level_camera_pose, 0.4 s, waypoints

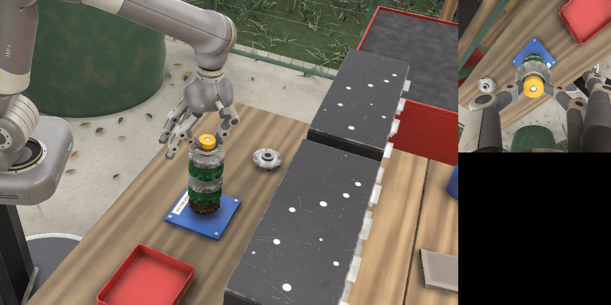R -3 751 955, 0 100 0, -94 0 -35, 34, tips 0 -32 175, 30 99 174, 0 25 178, -30 99 174. Camera 1012, 4 64 77, 100 -7 0
R499688489500600500406500465034t500500500i500500500m500500500r500500500

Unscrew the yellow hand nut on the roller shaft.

R499688489500600500458500409019t500527490i500496502m500462481r500496502
